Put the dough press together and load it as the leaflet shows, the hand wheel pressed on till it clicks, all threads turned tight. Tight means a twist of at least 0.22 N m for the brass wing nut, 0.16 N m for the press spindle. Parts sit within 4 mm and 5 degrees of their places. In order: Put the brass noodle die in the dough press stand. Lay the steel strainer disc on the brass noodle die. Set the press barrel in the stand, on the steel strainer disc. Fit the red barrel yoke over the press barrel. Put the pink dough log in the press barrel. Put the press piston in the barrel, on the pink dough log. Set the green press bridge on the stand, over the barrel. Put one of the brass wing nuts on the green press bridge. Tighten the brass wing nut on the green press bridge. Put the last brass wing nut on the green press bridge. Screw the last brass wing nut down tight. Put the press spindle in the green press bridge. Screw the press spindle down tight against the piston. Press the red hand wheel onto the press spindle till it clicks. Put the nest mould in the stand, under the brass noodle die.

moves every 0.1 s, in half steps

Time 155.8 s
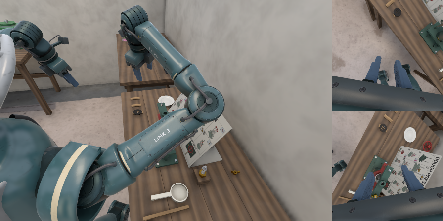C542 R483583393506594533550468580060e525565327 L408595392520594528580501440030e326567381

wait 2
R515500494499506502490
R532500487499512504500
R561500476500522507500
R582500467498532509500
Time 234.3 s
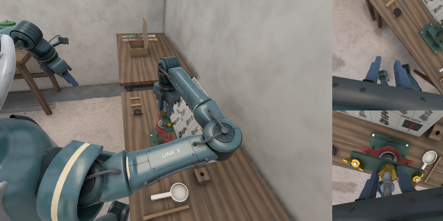C542 R505621378497600499568501427036e536578311 L408595392520594528580501440030e326567381

R500500500500500500460
hold
R499500502500504500500
R499500502500526500500
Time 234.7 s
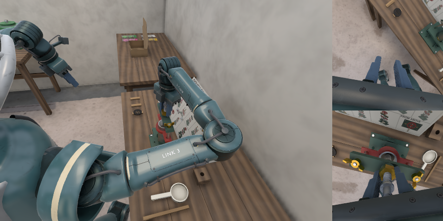C542 R505621378498600499568501426031e536578311 L408595392520594528580501440030e326567381

R500500500500548500500
R500500500498560499500
R500500500497562500500
R500500500497558500500
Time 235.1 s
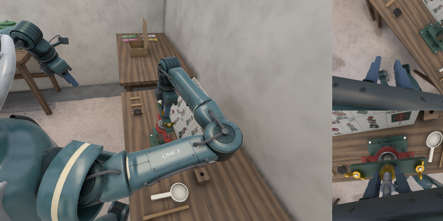C542 R505621378498600500530500405030e536578311 L408595392520594528580501440030e326567381

R500500500497550500500
R500500500497538500500
R500500500497526500500e498492503
R500500500497514500500
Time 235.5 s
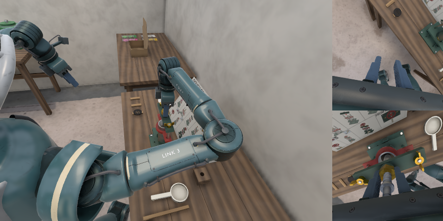C542 R505621378498600500507500400030e536578311 L408595392520594528580501440030e326567381

hold
hold
R500500500497506500500
R500500500497510500500
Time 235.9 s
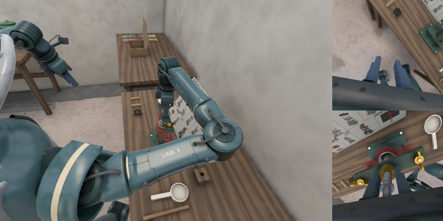C542 R505621378498600500505500400030e536577311 L408595392520594528580501440030e326567381

hold
hold
R500500500499504502513
hold
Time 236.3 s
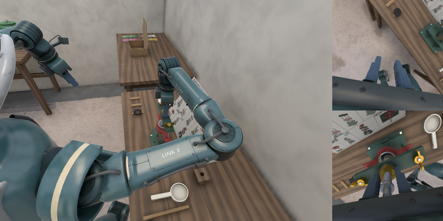C542 R505621378498600500504500400036e536577311 L408595392520594528580501440030e326567381

hold
hold
R500496500
R500482500
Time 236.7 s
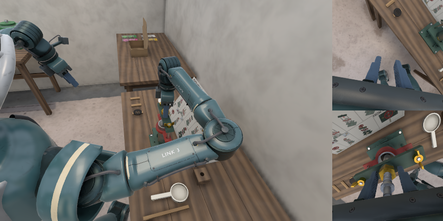C542 R505621378498600499502499400043e536577311 L408595392520594528580501440030e326567381

R498460499
R494430495
R489412494501498498500
R488428496510492493500
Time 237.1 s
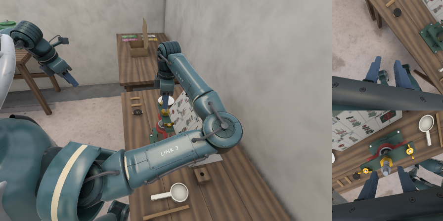C542 R503606378498600500503500400043e535573312 L408595392520594528580501440030e326567381

R490460497521482486500
R488478496526478482500
R485480496528478483500
R484484495525478484500
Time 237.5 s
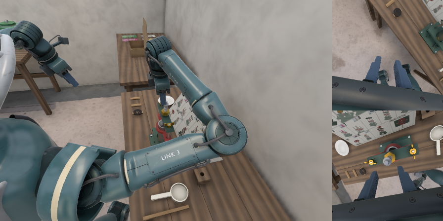C542 R501601377509598520520518404043e535572309 L408595392520594528580500440030e326567381

R484486495522480487500e504498478
R488490496516486489500e503496482
R494494498510492493500
R496498499
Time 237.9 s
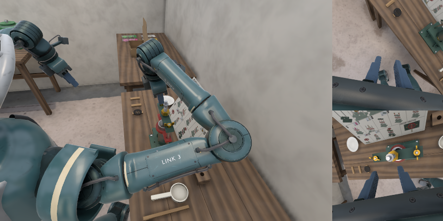C542 R499599376513594530530525408043e536572305 L408595392520594528580501440030e326566381

hold
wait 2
B500501499
B500502495
B501505490
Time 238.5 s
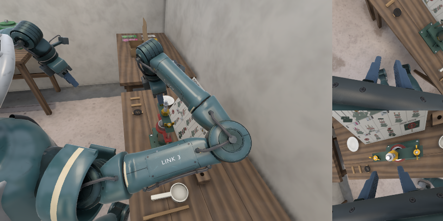C542 R498599376513594530529526408043e536572304 L408595392520594528580501440030e326566382

B502508485
B503510480
B503513474
B504515468
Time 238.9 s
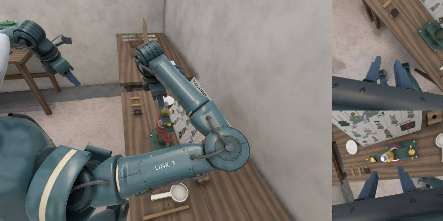C542 R499599372515594530524526406043e533572299 L410595394522594526576501435030e327566388

B504518463
B505520459
B506523454
B507524450
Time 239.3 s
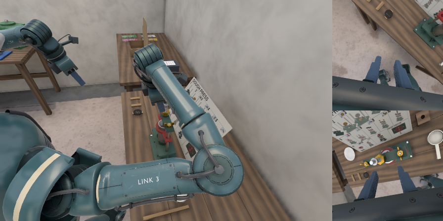C542 R501599365518594528514526404043e525572287 L414595396524594524569501428030e332566400

B507526446
B507528442
B508531437
B509532434
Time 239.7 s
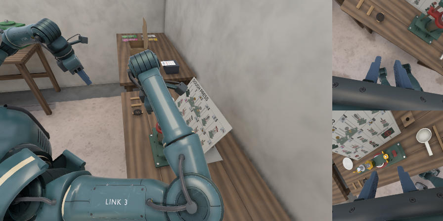C542 R501599352523594524497526403043e513572272 L422595398528594519555501416030e341566416

B510534431
B510535429
B510536426
B510537422
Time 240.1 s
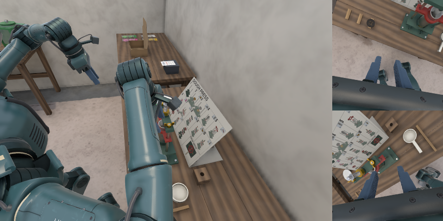C542 R499599338527594519476526406043e493572258 L431595400532594513536501407030e356566434

B511538421
B512539420
B512540418
B511540417
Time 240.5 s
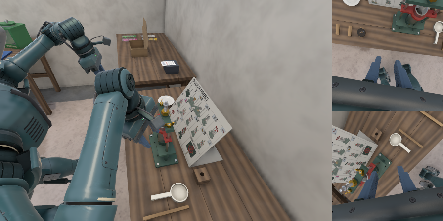C542 R494599325531594513458526413043e469572246 L440595399534594506516501401030e376566450

B512541416
B512541415
B512541416
B512540417
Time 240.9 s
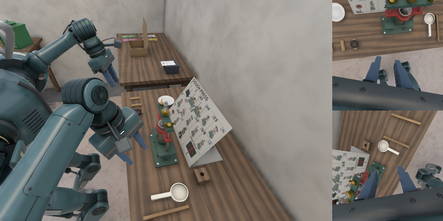C542 R485599311533594505438526426043e441572241 L451595396534594498492500400030e401566461

B512540418
B511539419
B511539419
B511538421
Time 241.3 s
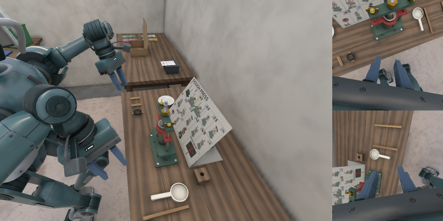C542 R471599298533594496420526445043e413572242 L461595389532594489465501406030e427566465

R502500499 B511537424
B510536426
B510535429
B509533432
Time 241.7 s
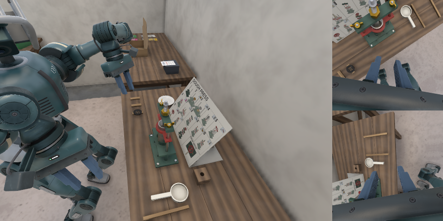C542 R457599291531594489410526464043e389572249 L467595383529594482446501416030e451566464

B509532435
B508530438
B508528443
B507526447
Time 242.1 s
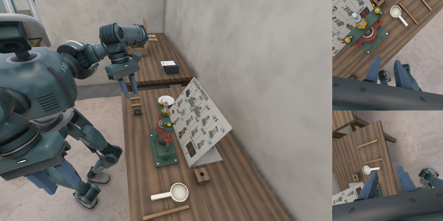C542 R445599288529594483405526481043e370572259 L472595376525594477431501427030e470566459

B506524451
B505522455
B505519460
B504517465
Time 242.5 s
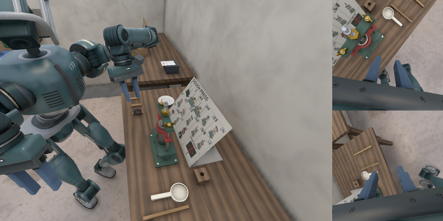C542 R436599287526594480404526494043e358572268 L474595370522594474422501437030e484566453

B504515470
B503512475
B502509480
B501507485
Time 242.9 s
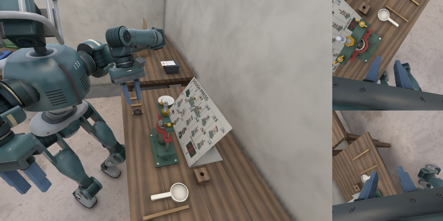C542 R431599287525594478403526501043e351572274 L475595367520594472418501443030e491566448

B501505491
hold
hold
hold
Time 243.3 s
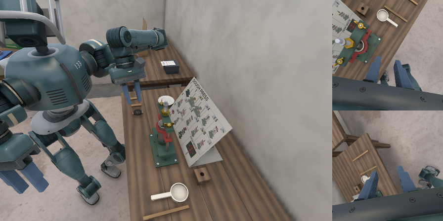C542 R430599287524594477403526503043e350572275 L476595366519594472417500445030e492566448

hold
hold
E501500
E515501
E542503
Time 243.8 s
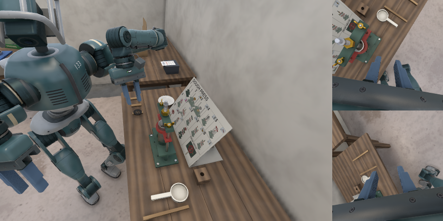C542 R430599287524594477403526503043e350572275 L475595366519594472417501445030e492566448

E576506
E608509
E634512
E648513
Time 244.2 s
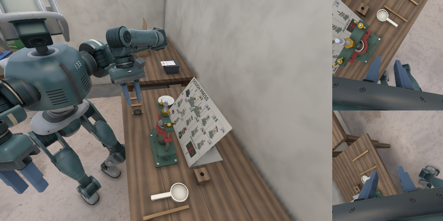C542 R430599287524594477403526503043e350572275 L475595366519594472417501445030e492566448

E651514
E641513
E620511
E588508
